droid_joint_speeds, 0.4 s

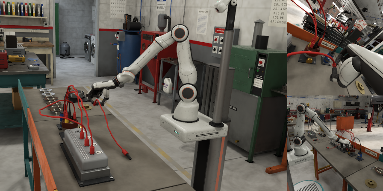R joints 36 7 132 -27 -18 30, 565 -294 1042, 28 -13 -95, 85 -42 31, 2, tips 25 49 154, 26 81 157, 9 64 89, -15 62 79, -31 59 72. Torso joints 596. Base. Camera 1099 1468 1622, -43 -86 -26, -90 43 6

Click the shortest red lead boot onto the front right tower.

[0.03, 0.05, -0.22, -1.35, -0.01, 1.88, 1.00, -0.003, -0.008, 0.003, -0.003, 0.005, 0.003, 0.000, 0.000, 0.000, -0.001, 0.000, -0.002, -0.002, 0.003, -0.003, 0.000, 0.000, 0.000, 0.000]
